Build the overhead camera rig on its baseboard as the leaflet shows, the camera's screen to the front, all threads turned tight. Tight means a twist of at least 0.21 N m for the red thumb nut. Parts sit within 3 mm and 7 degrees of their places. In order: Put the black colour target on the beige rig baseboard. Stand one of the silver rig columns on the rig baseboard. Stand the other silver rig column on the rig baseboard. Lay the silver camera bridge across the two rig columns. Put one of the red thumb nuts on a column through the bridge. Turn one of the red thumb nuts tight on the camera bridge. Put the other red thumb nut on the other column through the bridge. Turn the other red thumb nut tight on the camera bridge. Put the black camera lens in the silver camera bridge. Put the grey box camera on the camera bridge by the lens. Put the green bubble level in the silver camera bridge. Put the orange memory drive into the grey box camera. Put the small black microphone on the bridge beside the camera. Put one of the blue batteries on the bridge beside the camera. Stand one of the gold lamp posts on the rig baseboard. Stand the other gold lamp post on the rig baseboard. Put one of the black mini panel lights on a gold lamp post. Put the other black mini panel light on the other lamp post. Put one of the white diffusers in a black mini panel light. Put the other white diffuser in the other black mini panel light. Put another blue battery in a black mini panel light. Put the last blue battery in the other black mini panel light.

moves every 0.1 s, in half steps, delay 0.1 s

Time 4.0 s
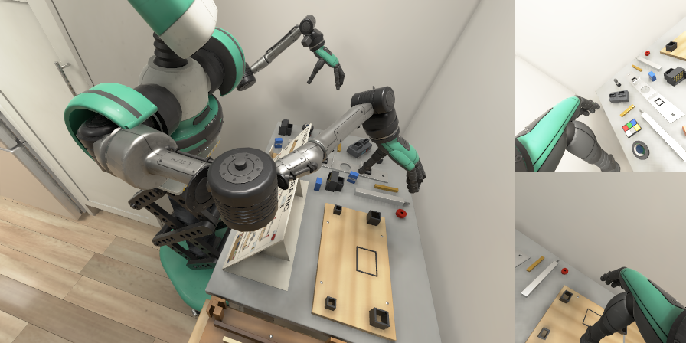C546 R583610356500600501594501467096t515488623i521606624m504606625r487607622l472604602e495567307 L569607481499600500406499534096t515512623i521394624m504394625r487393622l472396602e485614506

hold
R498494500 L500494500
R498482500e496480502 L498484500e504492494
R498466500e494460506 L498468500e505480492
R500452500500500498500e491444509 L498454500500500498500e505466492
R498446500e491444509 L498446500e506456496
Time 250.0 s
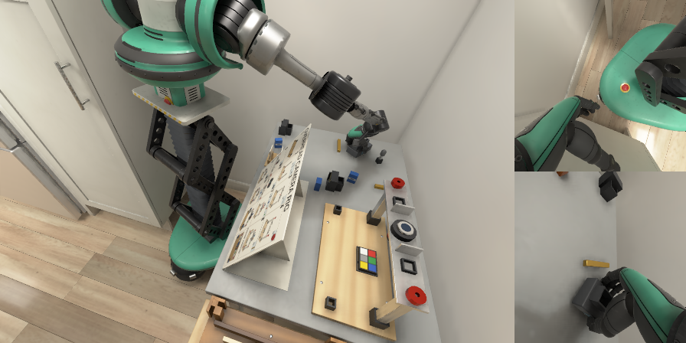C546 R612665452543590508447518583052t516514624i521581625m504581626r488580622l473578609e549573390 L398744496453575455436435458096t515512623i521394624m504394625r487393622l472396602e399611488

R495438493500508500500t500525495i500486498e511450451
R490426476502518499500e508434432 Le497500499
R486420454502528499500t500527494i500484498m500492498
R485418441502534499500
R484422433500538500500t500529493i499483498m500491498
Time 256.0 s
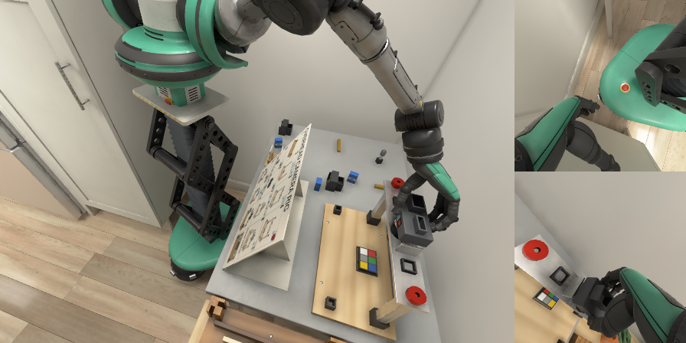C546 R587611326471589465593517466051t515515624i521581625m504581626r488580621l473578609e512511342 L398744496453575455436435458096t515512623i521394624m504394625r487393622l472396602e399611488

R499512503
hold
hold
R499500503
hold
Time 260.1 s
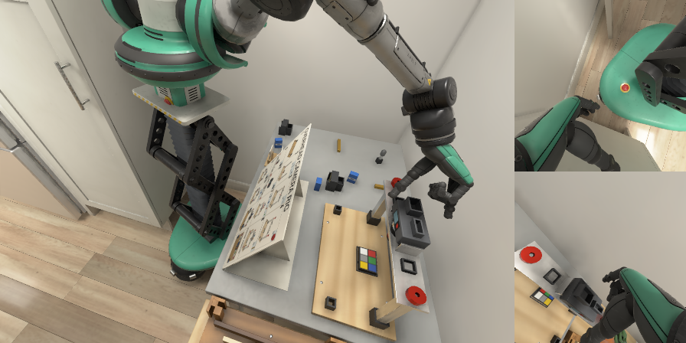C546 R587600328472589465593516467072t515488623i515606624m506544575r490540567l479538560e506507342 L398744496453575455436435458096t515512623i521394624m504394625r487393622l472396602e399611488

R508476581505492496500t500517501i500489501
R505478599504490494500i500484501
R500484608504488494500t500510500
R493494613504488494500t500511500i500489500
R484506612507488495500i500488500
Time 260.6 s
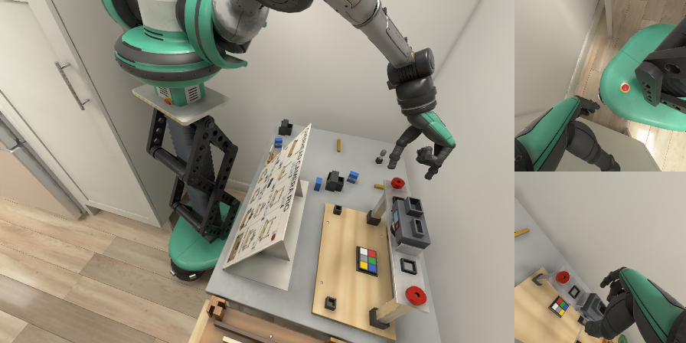C546 R588595351480592466596512476045t515507624i515589625m506544575r490540566l479539560e506505343 L398744496453575455436435458096t515512623i521394624m504394625r487393622l472396602e399611488

R477516610507490495500t500507500i500488500
R471524606505490496500t500504500i500495500e525520499
R467530606504490494500i500496500e532526500
R464534605504490494500t500502500
R460542600505490496500t500499500i500499500
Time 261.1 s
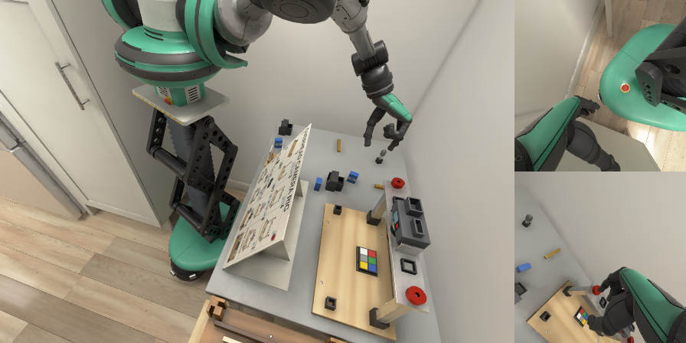C546 R581601378488594468599508485030t515516624i515577625m506544575r490540566l479539560e512508343 L398744496453575455436435458096t515512623i521394624m504394625r487393622l472396602e399611488

R458548596505492496500t501508499i501491499m500500498r500500498l500500499
R456554590505492496500t500502500i500499500m501500500r500500499l500499500
R454560585503492497500t500508499i500493499m500500499l500500499
R451568577503494497500t499498500i499504500m500500501r500500501l500500501
R447572573503494497500
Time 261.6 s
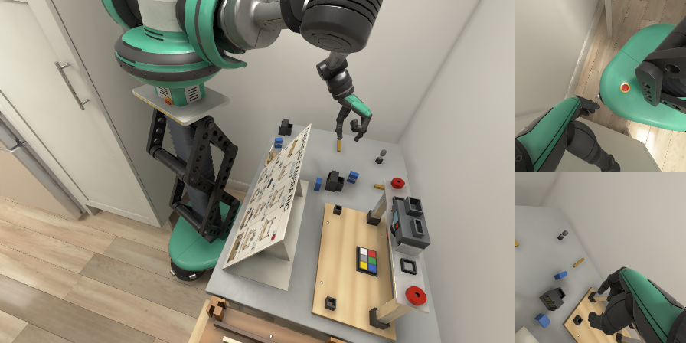C546 R569616404494595470600504493021t515522624i515571625m506544574r490540565l479539559e531522349 L398744496453575455436435458096t515512623i521394624m504394625r487393622l472396602e399611488

R447576568503494497500
R447578566
R446578564502496499500
R446578564503494497500
R445578563503494497500
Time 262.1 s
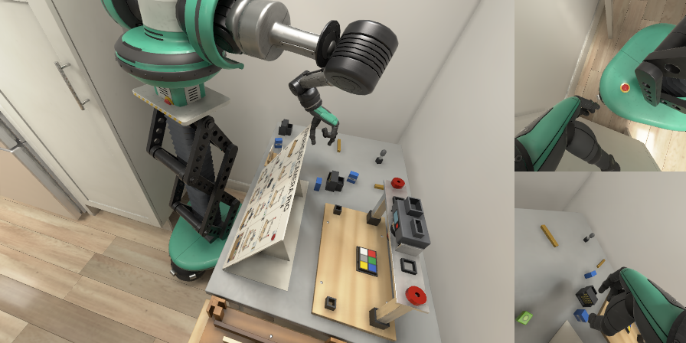C546 R557633419497596472600503497026t515518624i515575625m506544574r490540566l479539560e543540359 L398744496453575455436435458096t515512623i521394624m504394625r487393622l472396602e399611488

R445578563503494497500
R451576556
R461574548502496499500e504576559
R474564532
R486550519502498499500
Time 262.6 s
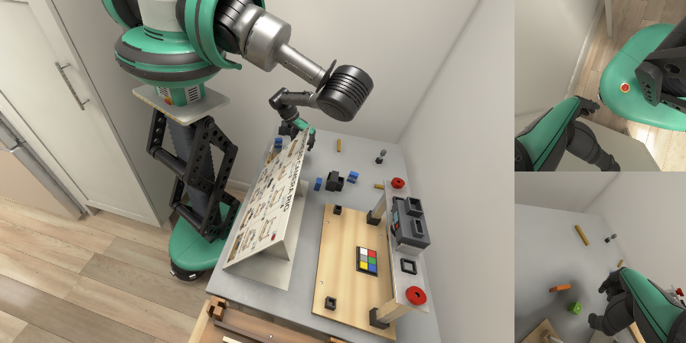C546 R545655434500596474600500501026t515518624i515575625m506544574r490540566l479539560e548566377 L398744496453575455436435458096t515512623i521394624m504394625r487393622l472396602e399611488

R491532506
R498514501
R500502500
hold
hold
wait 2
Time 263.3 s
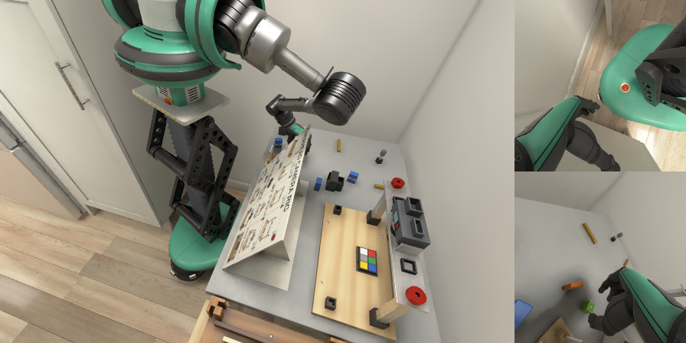C546 R544659434500597474600500502026t515518624i515575625m506544574r490540566l479539560e547569378 L398744496453575455436435458096t515512623i521394624m504394625r487393622l472396602e399611488

hold
hold
hold
R502500499
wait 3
R496516491500502500500t500504500i500497500
R492532484500504500500t500505500i500496500
R492540486
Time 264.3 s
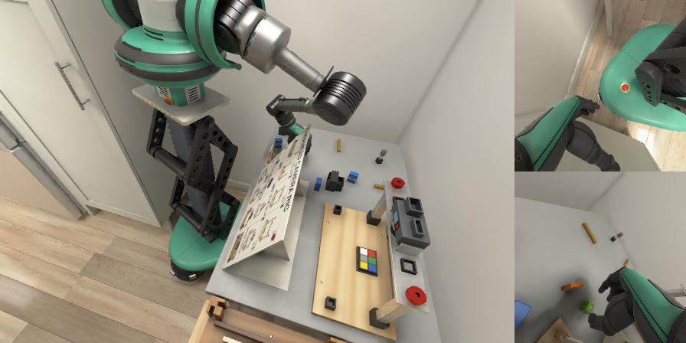C546 R544660434500597474600500501026t515519624i515575625m506544574r490540566l479539560e547569378 L398744496453575455436435458096t515512623i521394624m504394625r487393622l472396602e399611488

R498536494t500504500i500496500
R499524498t500503500i500496500
Rt500503500
Rt500503500i500496500
R500500500t500503500i500496500
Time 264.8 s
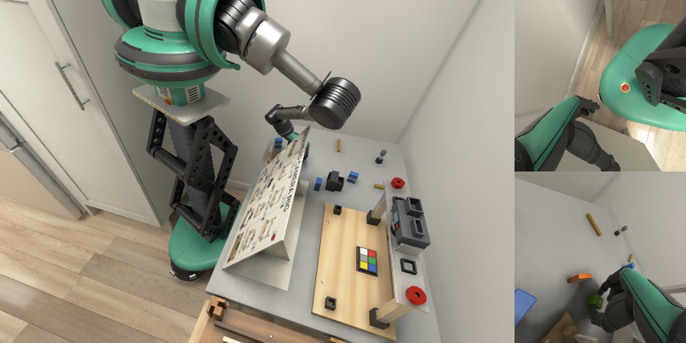C546 R543667432500597474600500500016t515525624i515569625m506544574r490540566l479539560e546573379 L398744496453575455436435458096t515512623i521394624m504394625r487393622l472396602e399611488

Rt500503500
Rt500504500i500496500
Ri500496500
Rt500504500i500496500
Rt500504500i500496500
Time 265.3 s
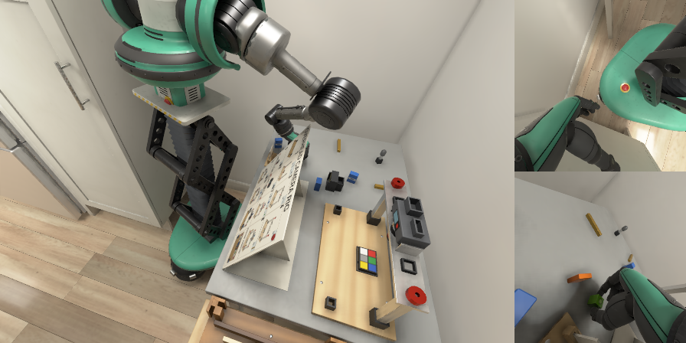C546 R543667432500597474600500500009t515530624i515563625m506544574r490540566l479539560e546573379 L398744496453575455436435458096t515512623i521394624m504394625r487393622l472396602e399611488

Rt500502499i500498499l500500499
Rt501508497i501492497m500500498r500500498l500500498
Rt501514495i502486495m500500497r500500497l501500497
R500496500t502516495i503485495
R500478500m500500497r500500497l501501497
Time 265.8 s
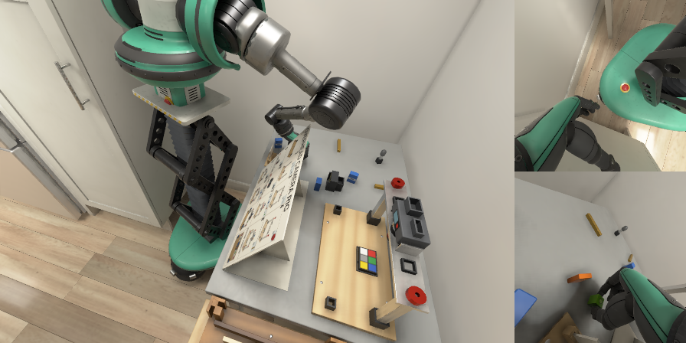C546 R543667432500597474600500500006t515532624i516562625m506544572r490540564l479539557e546573379 L398744496453575455436435458096t515512623i521394624m504394625r487393622l472396602e399611488

R500456500m500500497r500500497
R501434502m500500497l500500498
R502418506i501485495m500500497r500500497l500500498
R512406519502498499500
R524402538504494499500m500500497r500501497l500501498
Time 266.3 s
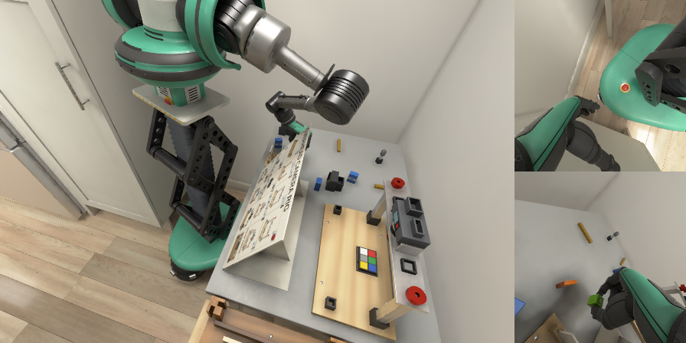C546 R544650433500597475600500500006t515532624i516561625m506544568r490540560l479540554e548565375 L398744496453575455436435458096t515512623i521394624m504394625r487393622l472396602e399611488

R538412558506490498500e516468507
R548428573507488497500m500500497r500501498l500501498e516480518
R557436579509486496500e513486523
R561438577509486496500
R566434569509488496500m500501498r499501499l500501499
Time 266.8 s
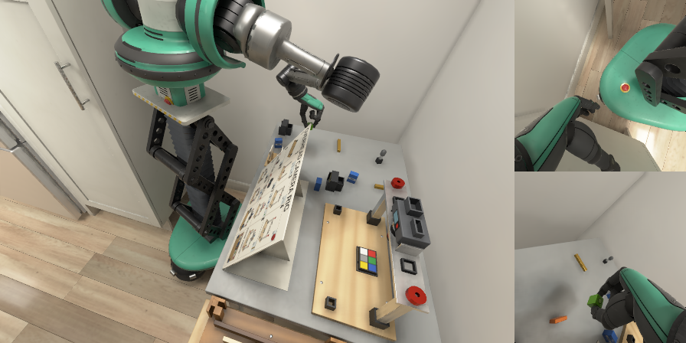C546 R556631451505598482599497511006t515532624i515561625m506544564r490541557l478541552e551559378 L398744496453575455436435458096t515512623i521394624m504394625r487393622l472396602e399611488

R570430558509490496500
R577424543510492494500
R580422528510492494500r500502499
R584422510509496494500
R586424494507498497500
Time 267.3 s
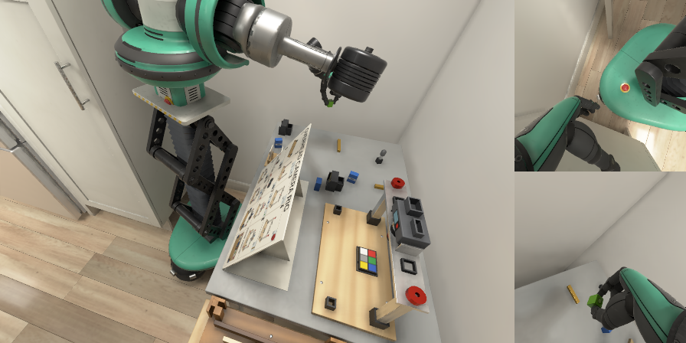C546 R574614462509599489598493518007t515532624i515561625m507545563r490542556l478542551e553555378 L398744496453575455436435458096t515512623i521394624m504394625r487393622l472396602e399611488

R587428474506500498500
R586432457505502496500
R581442438505504496500
R576448425503506497500
R569458414502508499500
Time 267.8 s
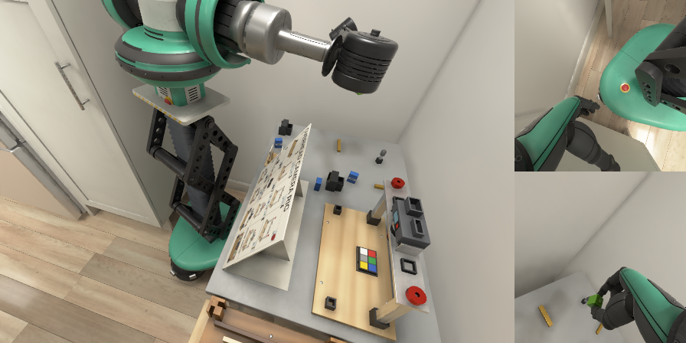C546 R596598452512599493598489516007t515532624i515561625m507545563r490543556l478542551e550544369 L398744496453575455436435458096t515512623i521394624m504394625r487393622l472396602e399611488

R563464408502508499500
R553472400500508500500
R546478394498508501500e457462450
R538484390498510501500
R531488389498510501500
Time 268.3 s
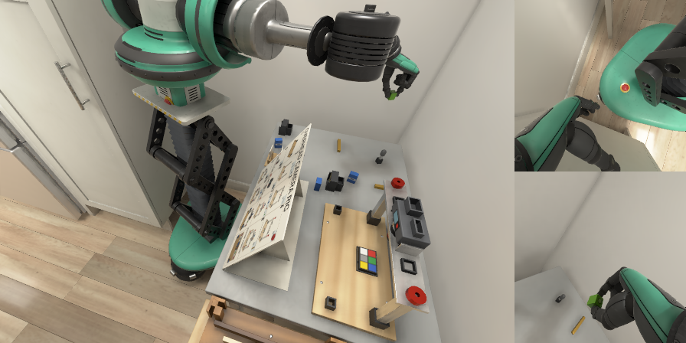C546 R611590424511599492599490508007t515532624i515561625m507545563r490543556l478542551e538532353 L398744496453575455436435458096t515512623i521394624m504394625r487393622l472396602e399611488

R523492385498510501500
R519494385496510501500
R512498383496510501500
R506502384497510503500
R497504383497510503500
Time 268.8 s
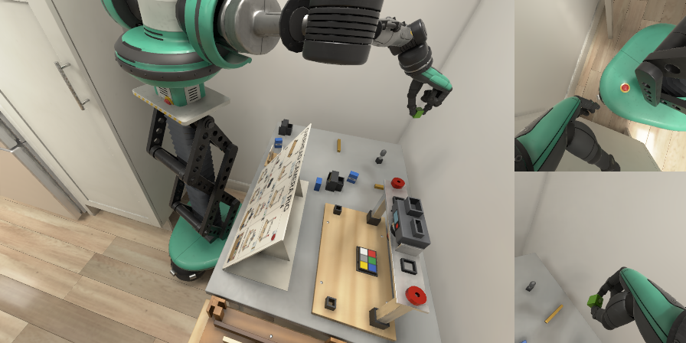C546 R615589398509599489600491500007t515532624i515561625m507545563r490543556l478542551e527524346 L398744496453575455436435458096t515512623i521394624m504394625r487393622l472396602e399611488

R490504383495510504500e447480476
R484506384494510502500
R481508387495510504500
R477508387495510504500
R470508387495510504500
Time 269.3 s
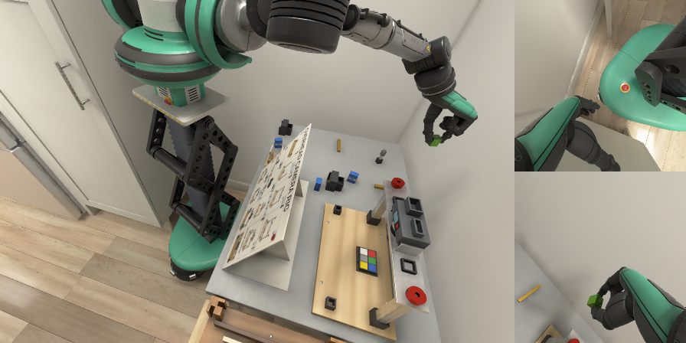C546 R612591368505599485599494491007t515532624i515561625m507545563r490543556l478542551e514518340 L398744496453575455436435458096t515512623i521394624m504394625r487393622l472396602e398611488

R465508389495510504500
R459508391495512504500
R454508394495512504500
R448508396495510504500e451490491
R445508399495510504500 Le503500501
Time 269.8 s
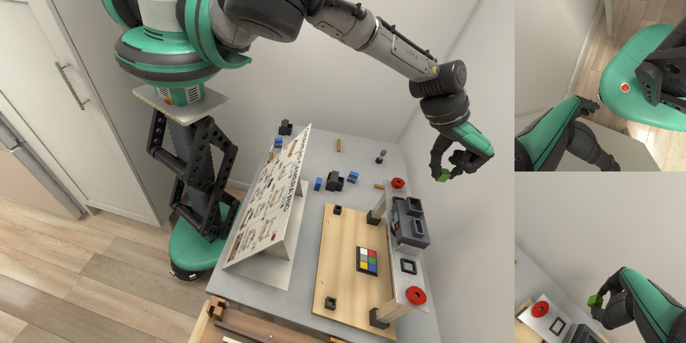C546 R602593340500598481598497482007t515532624i515561625m507545563r490543556l478542551e502513338 L398744496453575455436435458096t515512623i521394624m504394625r487393622l472396602e398611488

R441508401495510504500
R438510402493510505500
R436512403493510505500
R439522406493510505500e473490502
R444534413495508504500e496484506
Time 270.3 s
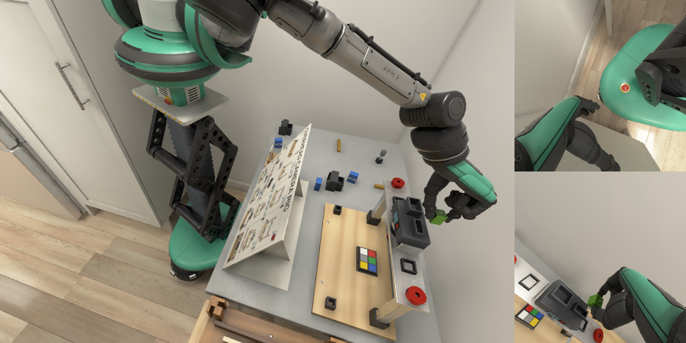C546 R586596314495597477597499474007t515532624i515561625m507545563r490543556l478542551e491511337 L398744496453575455436435458096t515512623i521394624m504394625r487393622l472396602e399611488

R463556439497506503500e524486508
R481574469e532512498
R495574493e523534489
R500556500
R501528502
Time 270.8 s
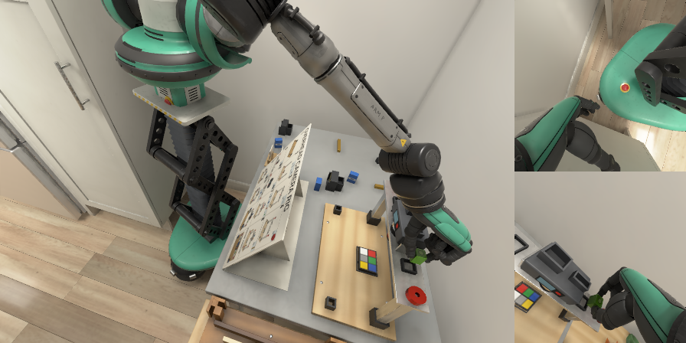C546 R579612303492597476596500471007t515532624i515561625m507545563r490543556l478542551e494514336 L398744496452575455436435458096t515512623i521394624m504394625r487393622l472396602e399611488

hold
hold
hold
R500500500
hold
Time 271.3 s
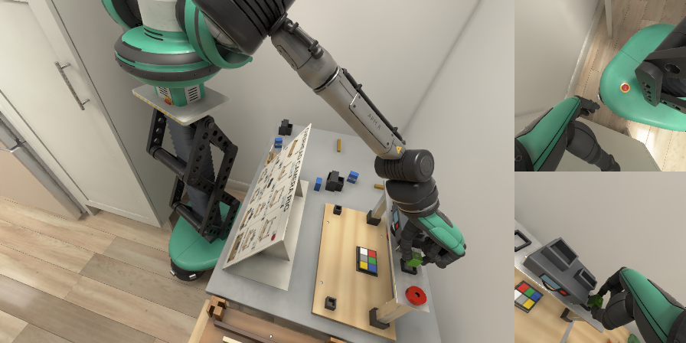C546 R579613304492597475596500470007t515532624i515561625m507545563r490543556l478542551e494515336 L398744496453575455436435458096t515512623i521394624m504394625r487393622l472396602e399611488

hold
hold
R500502500502500495500
R500508500505500491500
R499510498505500491500
R499510496504500494500
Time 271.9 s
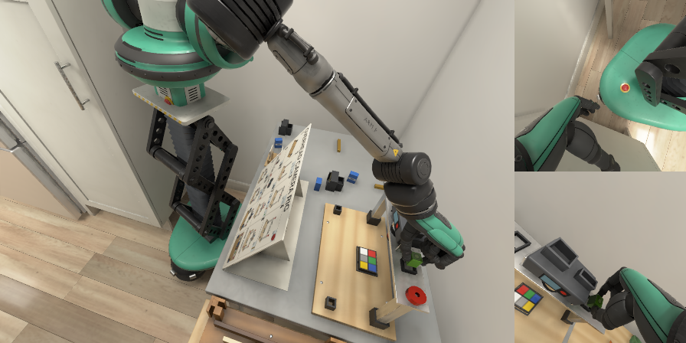C546 R579615303496597478595497470007t515532624i515561625m507545563r490543556l478542551e492517335 L398744496453575455436435458096t515512623i521394624m504394625r487393622l472396602e399611488

R500508496
R500508496
R501508497t501515495
R501510497
R500514500
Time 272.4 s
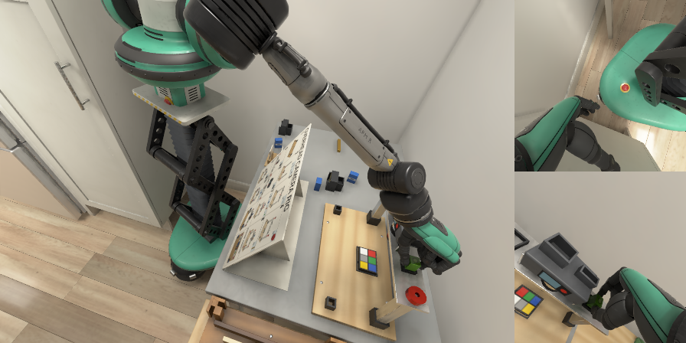C546 R580617303498598479595496470007t515532624i515561625m507545563r490543556l478542551e492519334 L398744496453575455436435458096t515512623i521394624m504394625r487393622l472396602e399611488

R498514501
R498508501
hold
hold
R500504500
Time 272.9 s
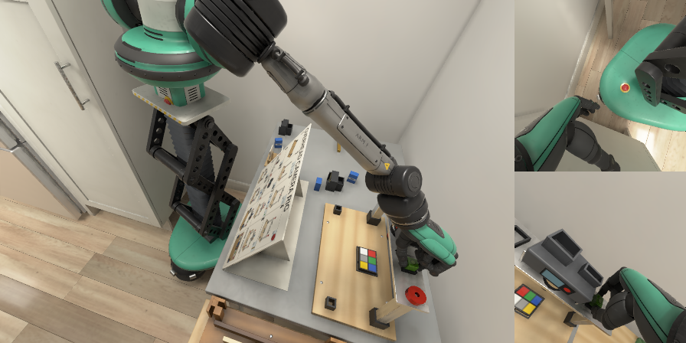C546 R580619303498598479595496470006t515532623i515562625m507545563r490543556l478542551e492521334 L398744496453575455436435458096t515512623i521394624m504394625r487393622l472396602e399611488

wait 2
R500502500t501511497i502488496
R500500500t500504499i500496499
Rt500499500i500501500
Rt500499500i500501500
Rt500498500i500502500
Rt500498500i500502500
Rt500496500i500503500
R500496500
